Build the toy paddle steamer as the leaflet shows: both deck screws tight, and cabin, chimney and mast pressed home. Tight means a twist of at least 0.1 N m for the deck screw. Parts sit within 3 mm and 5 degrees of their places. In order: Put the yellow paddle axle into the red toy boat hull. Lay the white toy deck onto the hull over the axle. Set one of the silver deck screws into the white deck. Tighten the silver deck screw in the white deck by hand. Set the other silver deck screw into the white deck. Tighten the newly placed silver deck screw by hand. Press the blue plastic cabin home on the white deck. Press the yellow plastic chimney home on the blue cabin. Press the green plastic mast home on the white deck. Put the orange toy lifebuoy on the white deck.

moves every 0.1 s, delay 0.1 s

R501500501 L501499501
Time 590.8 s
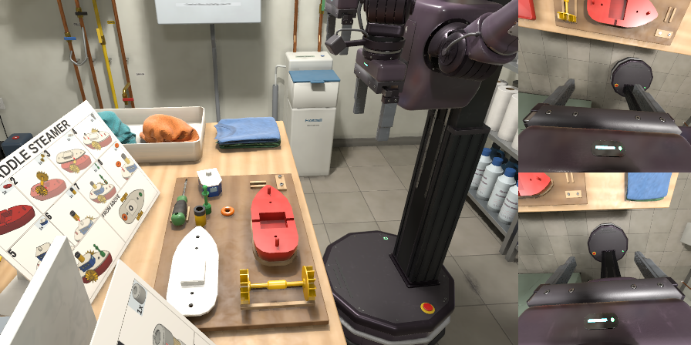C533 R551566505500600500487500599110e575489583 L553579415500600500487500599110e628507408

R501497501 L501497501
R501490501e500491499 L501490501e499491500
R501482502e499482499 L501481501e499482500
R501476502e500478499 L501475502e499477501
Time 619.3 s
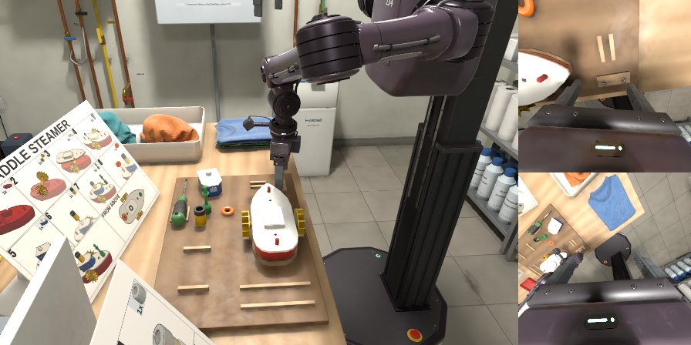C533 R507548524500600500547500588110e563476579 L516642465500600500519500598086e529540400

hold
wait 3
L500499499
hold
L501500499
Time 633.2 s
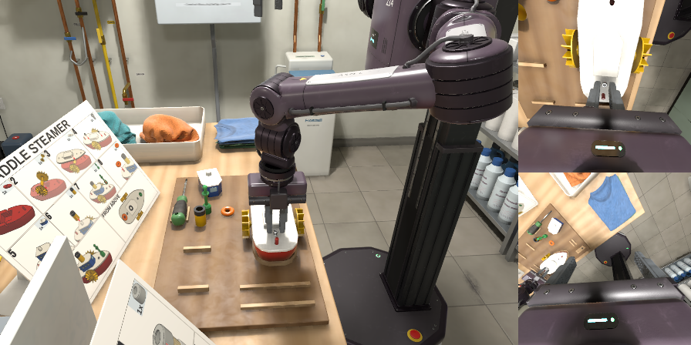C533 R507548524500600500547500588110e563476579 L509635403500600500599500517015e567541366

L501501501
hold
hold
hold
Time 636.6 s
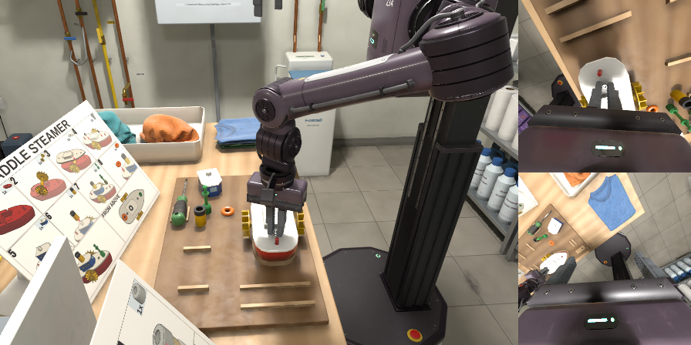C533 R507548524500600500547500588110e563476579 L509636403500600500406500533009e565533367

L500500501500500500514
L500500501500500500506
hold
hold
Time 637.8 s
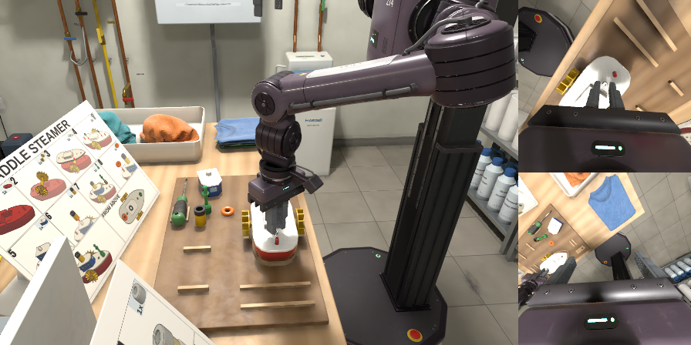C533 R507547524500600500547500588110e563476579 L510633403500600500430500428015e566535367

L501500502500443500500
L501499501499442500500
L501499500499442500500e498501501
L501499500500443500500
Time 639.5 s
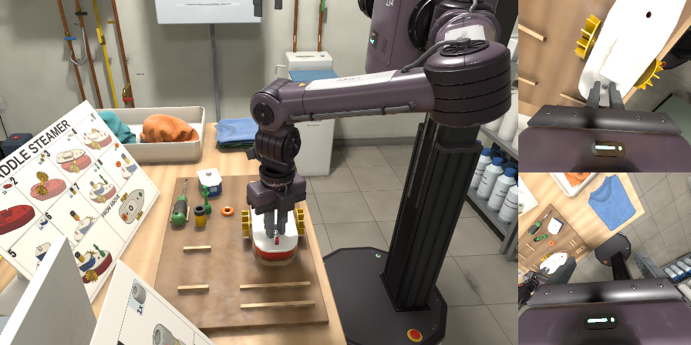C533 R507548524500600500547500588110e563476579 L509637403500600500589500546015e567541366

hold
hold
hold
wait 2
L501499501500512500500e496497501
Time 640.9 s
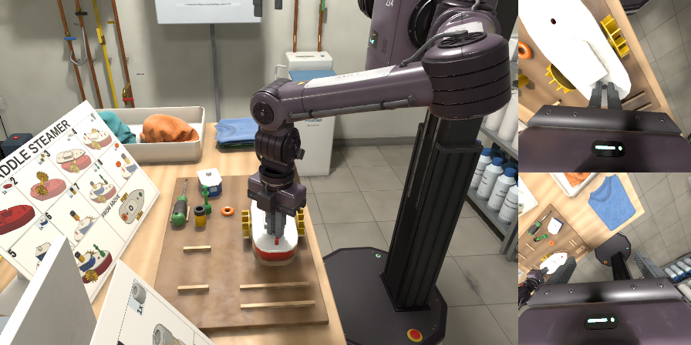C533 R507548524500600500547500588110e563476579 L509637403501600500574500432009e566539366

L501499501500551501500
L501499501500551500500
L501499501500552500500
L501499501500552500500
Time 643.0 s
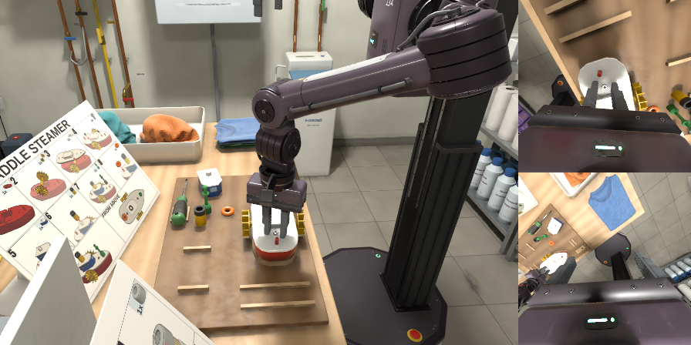C533 R507548524500600500547500588110e563476579 L509637403500600500405500532017e564533368

L501490501500454500500
L501491500500444500500
L501495500500442500500
L501498501500442500500e498502501
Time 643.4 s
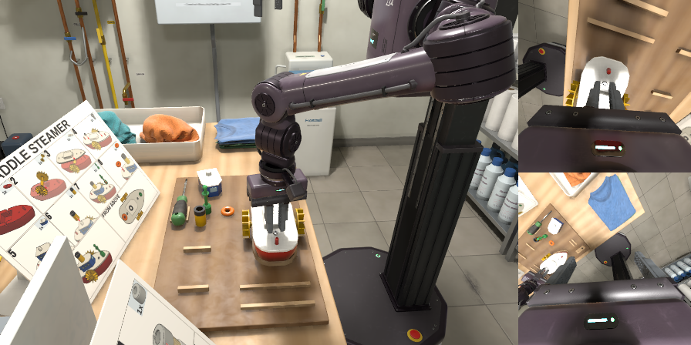C533 R507548524500600500547500588110e563476579 L509634403500600500406500465015e566534367

L501498501499443500500
L501498501499443500500
L501499501500442500500
L501499501500442500500e498502501
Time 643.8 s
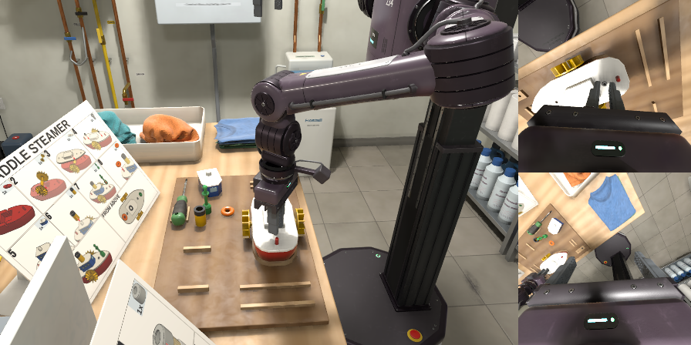C533 R507548524500600500547500588110e563476579 L509633403500600500467500406015e566535367

L501499501500443500500
L500499501500443500500
L501499501500442500500
L501499501500442500500e500502500
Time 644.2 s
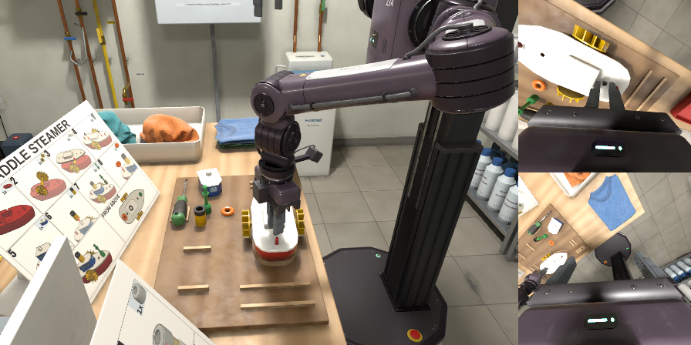C533 R507548524500600500547500588110e563476579 L509633403501600500551500414015e567537366

L502499501499442500500
L501500501499443500500
L501503501500443500500
L501506500500442500500e498503501
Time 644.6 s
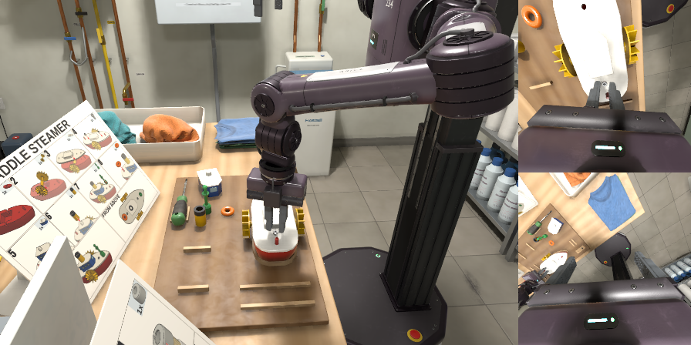C533 R507548524500600500547500588110e563476579 L509633403500600500596500473015e567539366

L501507501500446500500e496502501
L500504501500467500500
L501502501500488500500
hold
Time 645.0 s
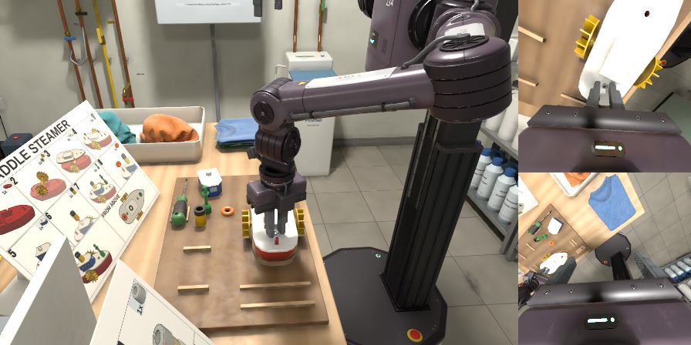C533 R507548524500600500547500588110e563476579 L509636403500600500589500545015e567540366

hold
hold
L501499501500501500484
hold
hold
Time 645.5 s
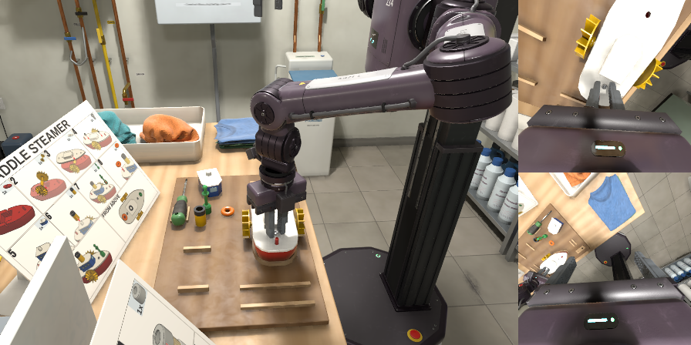C533 R507548524500600500547500588110e563476579 L509636403500600501589499545015e567540366

hold
hold
hold
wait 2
L501499501500511500500
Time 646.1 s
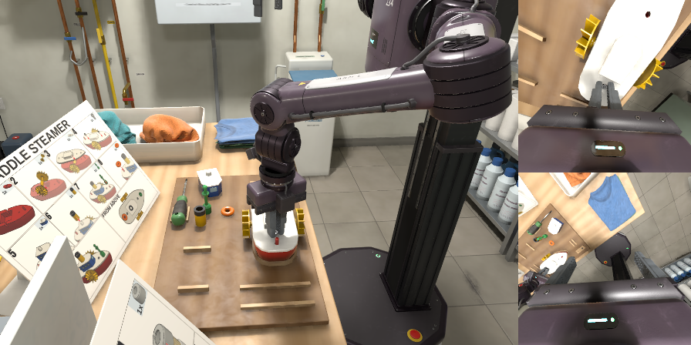C533 R507548524500600500547500588110e563476579 L509636403500600501589499545009e567540366

L501499501500532500500
L501499501500547500500
L501499501500551501500e498496502
L501499501500552501500
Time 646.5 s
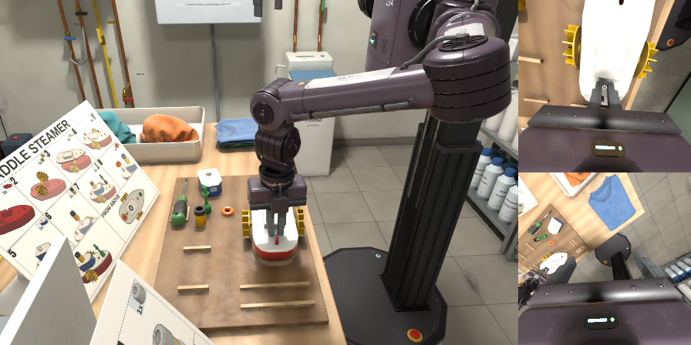C533 R507548524500600500547500588110e563476579 L509636403501600500600499505009e567540366

L501499501500552500500
L501499501500552500500
L501499501500552501500e497495502
L501499501500552501500
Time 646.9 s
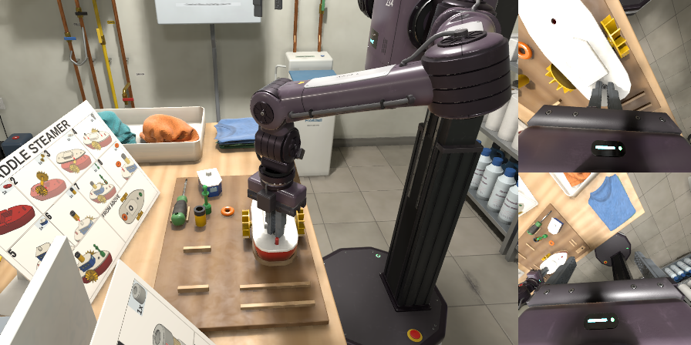C533 R507548524500600500547500588110e563476579 L509636403501600500574500432009e566539366

L501499501500552500500
L501499501500551500500
L501499501500551500500
L501499501500552500500e496494502
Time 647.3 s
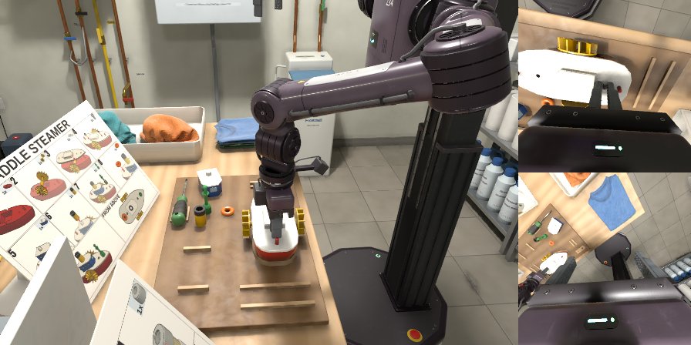C533 R507548524500600500547500588110e563476579 L510636403500600500504500400009e566537367

L501499501500552500500
L501499500500552500500
L501499500500552500500
L501500501500552500500
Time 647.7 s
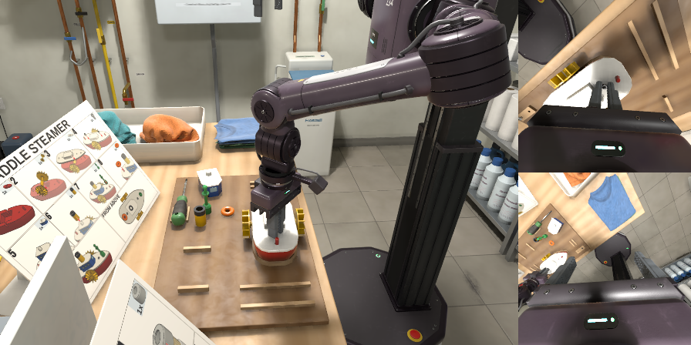C533 R507548524500600500547500588110e563476579 L509637403500600500432500427009e565535367

L501500501500551500500
L501500501500551500500
L501499501500552500500
L501499501500541500500
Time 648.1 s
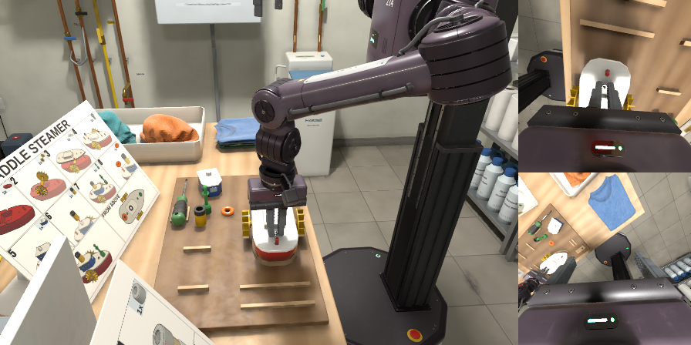C533 R507548524500600500547500588110e563476579 L509637403500600500400500496009e565534367

L501499501500519500500
hold
hold
L501499501500500500515
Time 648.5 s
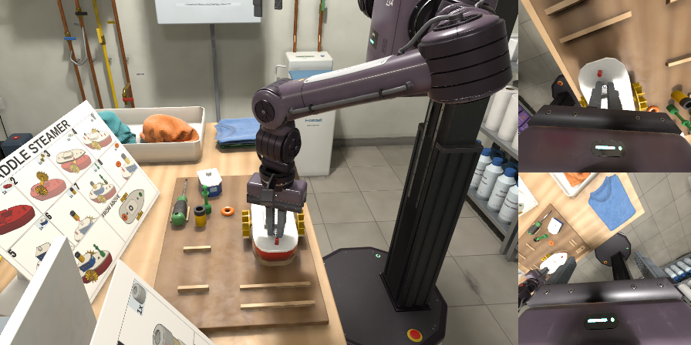C533 R507548524500600500547500588110e563476579 L509637403500600500405500533009e565534367

L501499501500500500506
hold
hold
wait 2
L501499501500496500500
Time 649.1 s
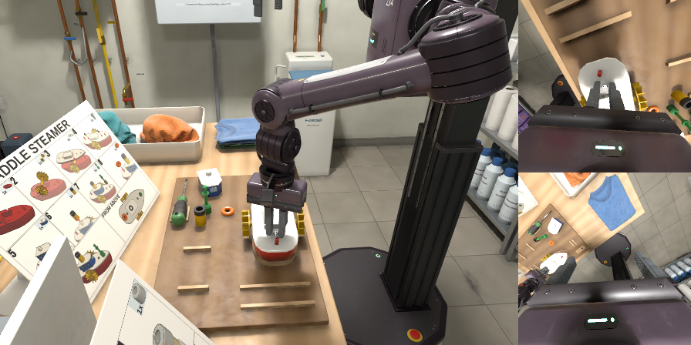C533 R507548524500600500547500588110e563476579 L509637403500600500405500533015e565534367

L501495501500476500500
L501490500500454500500
L501491500500444500500
L501494501500442500500
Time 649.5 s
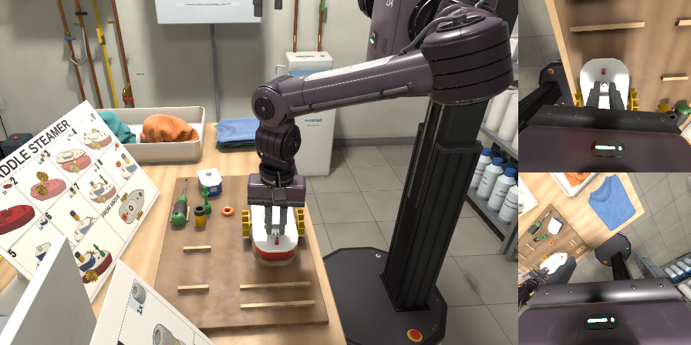C533 R507548524500600500547500588110e563476579 L509635403500600500400500497015e566535367

L500497501500443500500e498501501
L500499501500443500500
L501499501499442500500
L502499501499442500500
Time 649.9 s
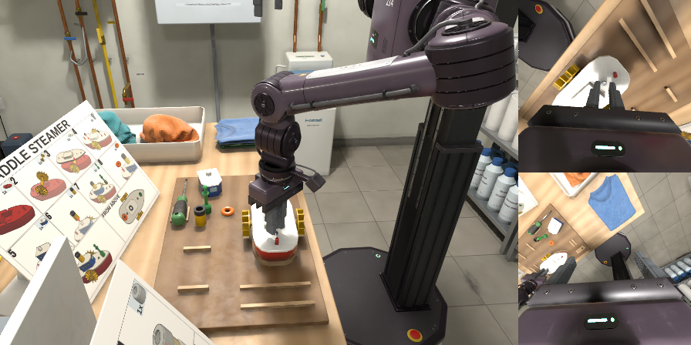C533 R507548524500600500547500588110e563476579 L509633403500600500438500422015e567536366

L501499501500443500500
L501499501500443500500e499502500
L501499501500442500500
L500499501500442500500
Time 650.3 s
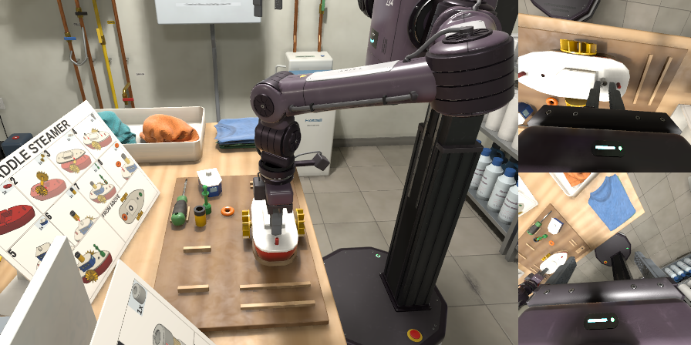C533 R507548524500600500547500588110e563476579 L510633403501600500520500402015e567538366

L501499501499442500500e499502501
L502499501499442500500
L501500501500443500500
L501503501500443500500e498502500
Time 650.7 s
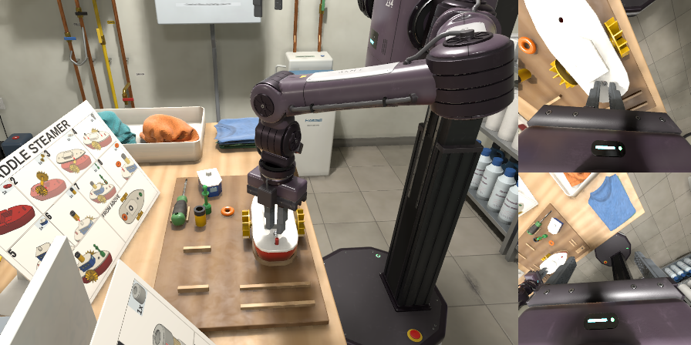C533 R507548524500600500547500588110e563476579 L509633403500600500589500454015e567539366

L501506502500442500500
L500508502500446500500
L500506501500467500500
L500502501500489500500
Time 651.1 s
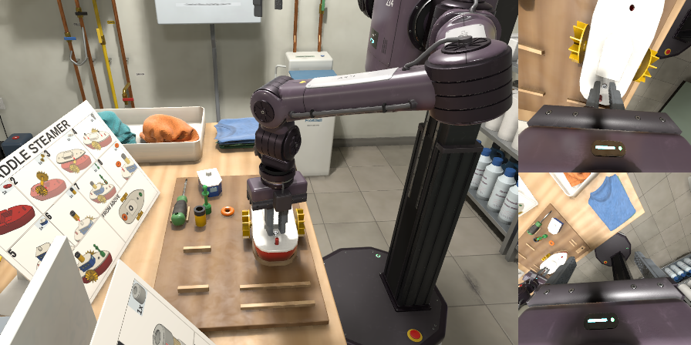C533 R507548524500600500547500588110e563476579 L509636404500600501593499536015e567541366

hold
L502499501499500500500
hold
hold
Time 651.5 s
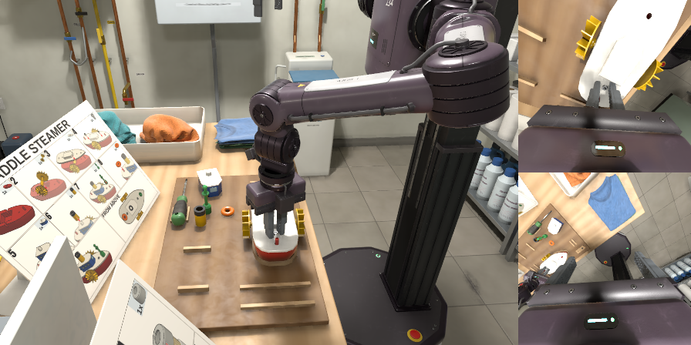C533 R507548524500600500547500588110e563476579 L509637403500600500589500546015e567542366

L501499500500500500484
hold
L501499501
hold
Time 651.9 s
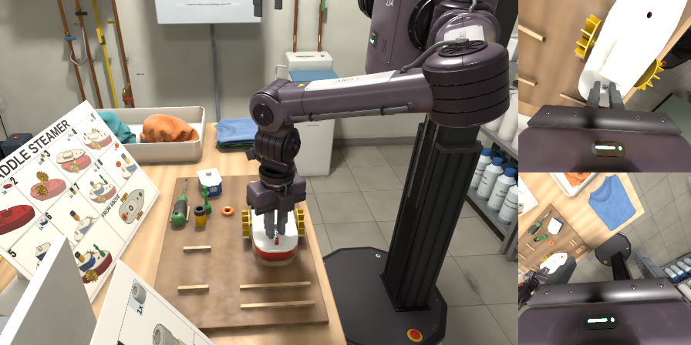C533 R507548524500600500547500588110e563476579 L509637403500600500589500546015e567542366

hold
hold
L501499501500504500500
L501499501500522500500
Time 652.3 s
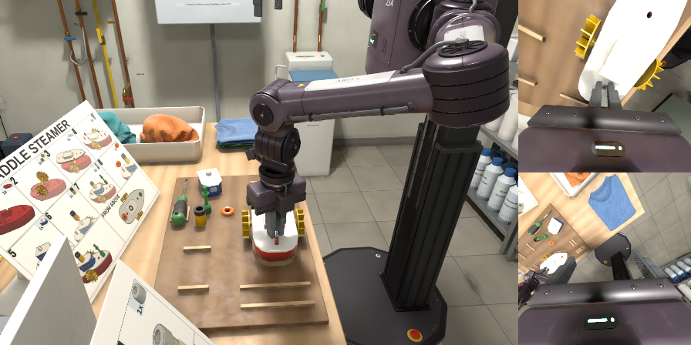C533 R507548524500600500547500588110e563476579 L509637403500600500589500546009e567542366

L501499501500541500500e497496501
L501499501500550500500
L501499501500552500500
L501499501500552500500
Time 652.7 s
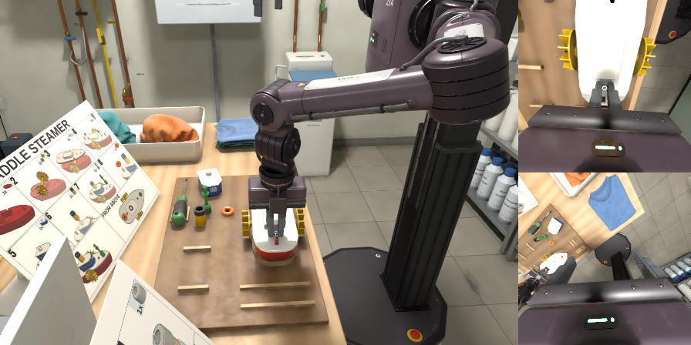C533 R507548524500600500547500588110e563476579 L509637403500600500600500495009e567540366

L501499501500552500500e498495502
L501499501500551500500
L501498501500551500500
L501498501500552500500
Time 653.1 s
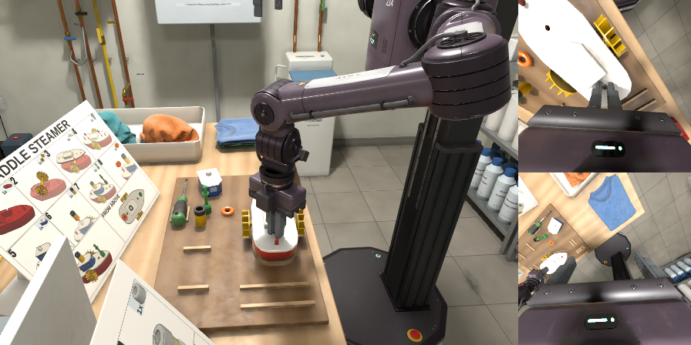C533 R507548524500600500547500588110e563476579 L510637403500600500567500426009e566539366

L500498501500552500500e496494502
L501498501500552500500
L501498501500552500500
L501498501500552500500
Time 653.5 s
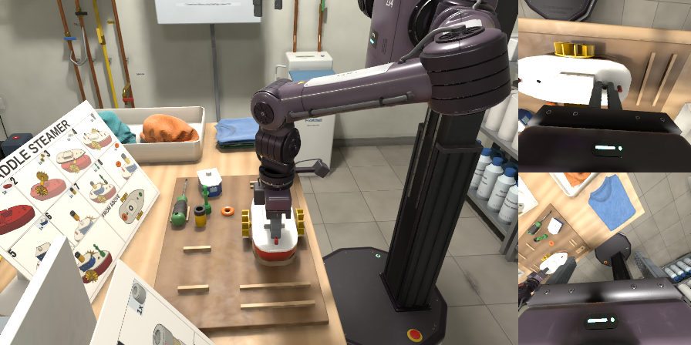C533 R507548524500600500547500588110e563476579 L509637403500600499494499400009e566537367

L501498501500552500500
L501499501500552500500e495495503
L501499502501552500500
L501499502500552500500
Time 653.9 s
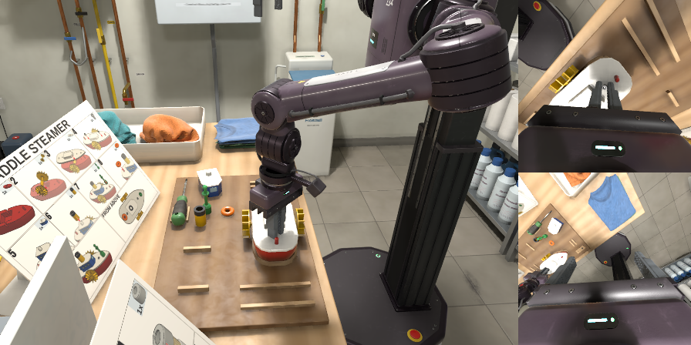C533 R507548524500600500547500588110e563476579 L509637403500600500425500434009e565536367

L501499501500552500500
L501498501500552500500
L501498501500548500500e495494503
L501498501500530500500
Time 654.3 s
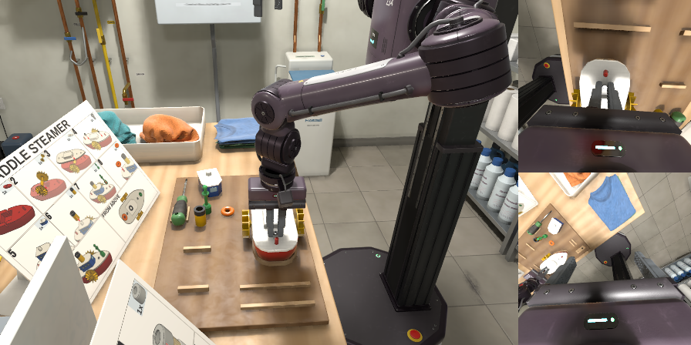C533 R507548524500600500547500588110e563476579 L509637403500600500400500507009e565535367

hold
L501499501
hold
L501498501500500500515
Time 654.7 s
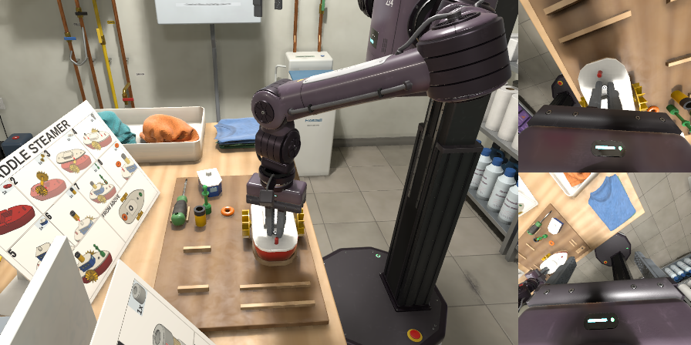C533 R507548524500600500547500588110e563476579 L509637403500600500405500533009e565534368

L501498501500500500506
hold
hold
hold
hold
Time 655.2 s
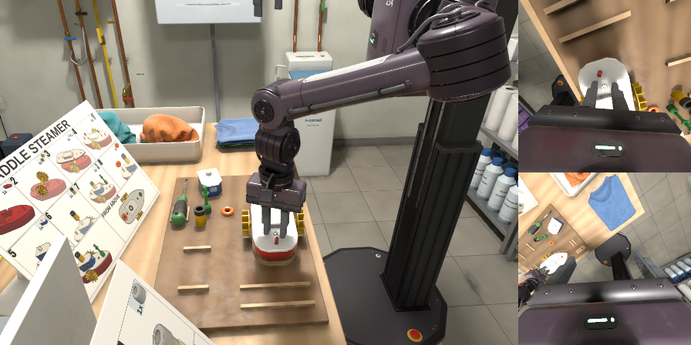C533 R507548524500600500547500588110e563476579 L509637403500600500405500533023e565534368

hold
hold
L501499501500496500500
L501494501500476500500
L501489500499454500500
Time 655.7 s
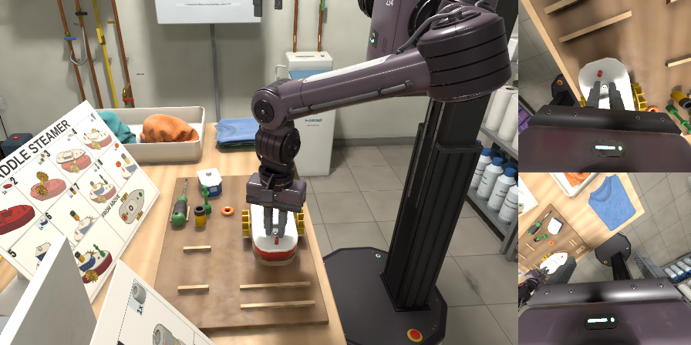C533 R507548524500600500547500588110e563476579 L509637403500600500405500530015e565534367

L501490500499444500500
L502494501500442500500e502501499
L502497501500442500500e501501499
L501498501500443500500
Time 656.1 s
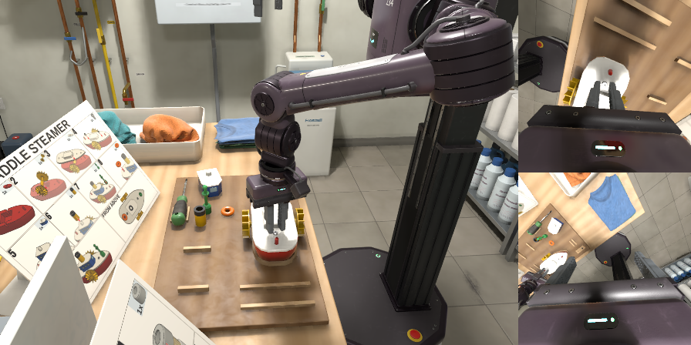C533 R507548524500600500547500588110e563476579 L509633403500600500411500455015e566535367

L501499501500443500500
L501500501500442500500
L501499501499442500500e499501500
L501499501499442500500
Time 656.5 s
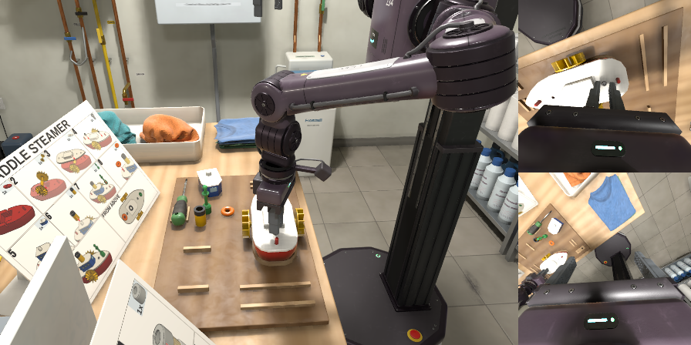C533 R507548524500600500547500588110e563476579 L510633403500600500477500403015e567537366

L500498502500443500500
L501499501500443500500
L501500500500442500500e498501501
L501500500500442500500
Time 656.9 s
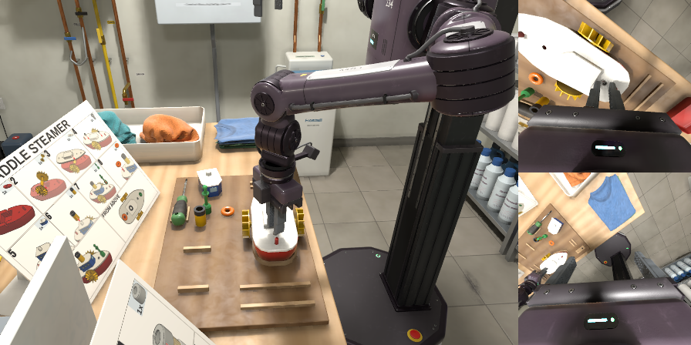C533 R507548524500600500547500588110e563476579 L509633403500600500560500420015e567538366

L501501501499443500500
L501503501499443500500
L500505501500442500500
L501507500500446500500e496503501
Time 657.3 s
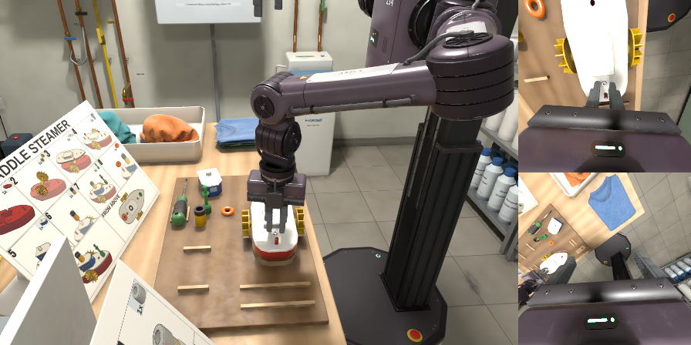C533 R507548524500600500547500588110e562475579 L509634403500600500600500495015e567539366

L501506500500467500500
hold
L501500502500498500500
hold
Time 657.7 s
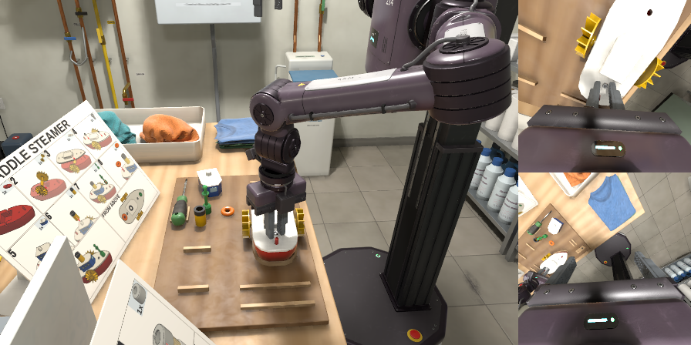C533 R507548524500600500547500588110e563475579 L509637403500600500589499545015e567540366

hold
hold
L501499501500501500484
hold
hold
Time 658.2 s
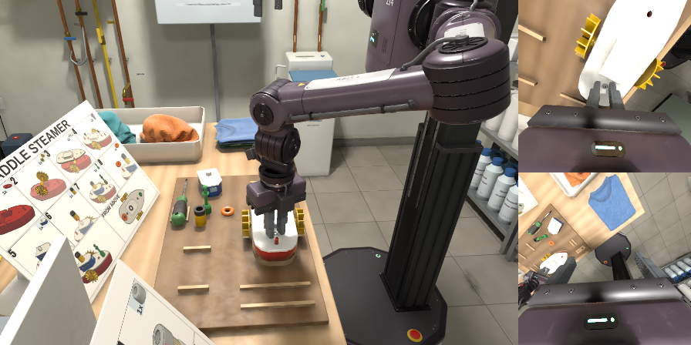C533 R507548524500600500547500588110e563475579 L509637403501600500589499545015e567540366

hold
hold
hold
L501499501500511501500
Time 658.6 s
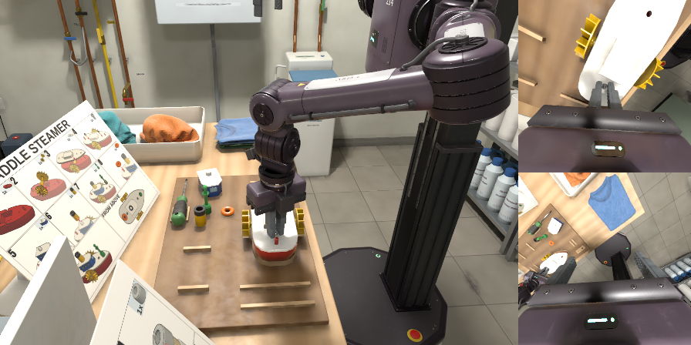C533 R507548524500600500547500588110e563475579 L509637403501600501589499545010e567540366

L501498501500532501500
L501498501500547500500
L501499501500552500500e496496501
L501499501500552500500
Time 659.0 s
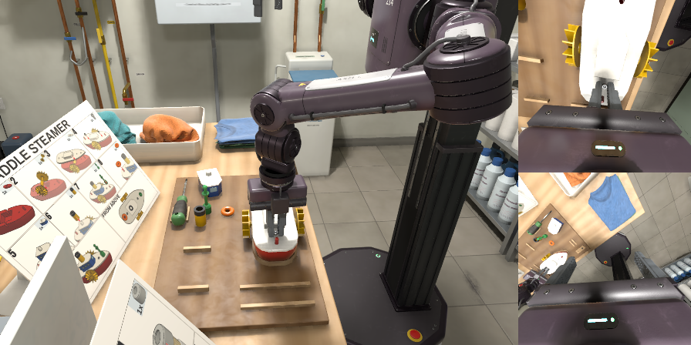C533 R507548524500600500547500588110e563475579 L509637403500600501599500515009e567540366

L501499501499552501500
L501499501500552501500
L501499501500551500500e497495502
L501498501500551500500
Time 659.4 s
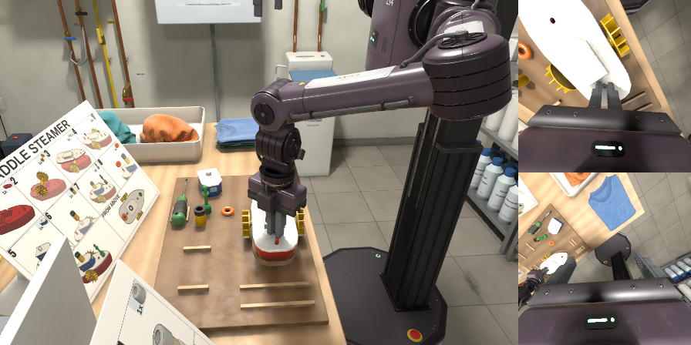C533 R507548524500600500547500588110e563475579 L509637403500600500574500432009e567539366

L501498501500552500500
L501499501500552500500
L501499501500552500500e497495501
L501498501500552500500
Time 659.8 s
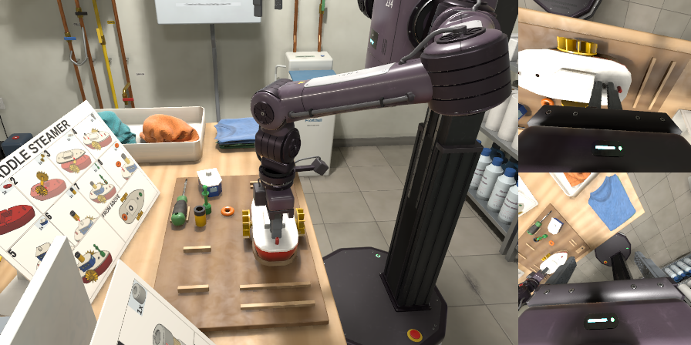C533 R507548524500600500547500588110e563476579 L509637403500600500504500400009e566538367

L501499501500552500500
L501499501500551500500
L501499501500551501500e497494502
L501499501500552501500
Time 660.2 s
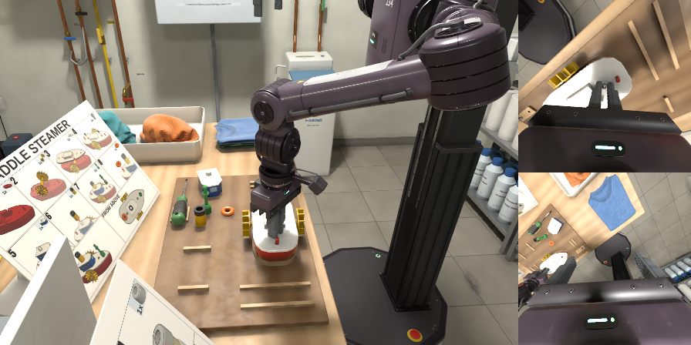C533 R507548524500600500547500588110e563476579 L509637403500600500432500427009e565536367

L501499501500552500500
L501499501500552500500e499503500
L501499501500552500500
L501499501500540500500
